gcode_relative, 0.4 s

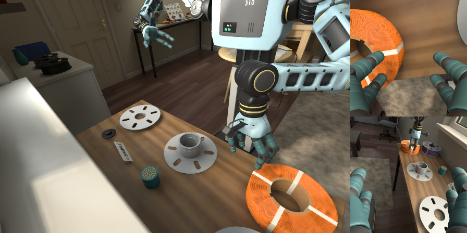R 332 -308 301, 24 93 -29, 96 -17 23, 112, tips 19 -66 131, 19 66 131, -19 66 131, -19 -66 131. L 512 254 101, 5 16 -99, -25 -95 -16, 66, tips 19 41 131, 19 -41 131, -19 -41 131, -19 41 131. Camera 847 344 478, -52 -61 -60, -71 70 -9

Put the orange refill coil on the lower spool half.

T2 G91 G1 X1.1 Y45.1 Z2.4 A10.6 B-2.3 C-0.2 S71.3
T2 M100 (thumb) 0.0 1.4 0.0
T2 M100 (index) 0.0 -1.3 0.0
T2 M100 (middle) 0.0 -1.3 0.0
T2 M100 (ring) 0.0 1.3 0.0
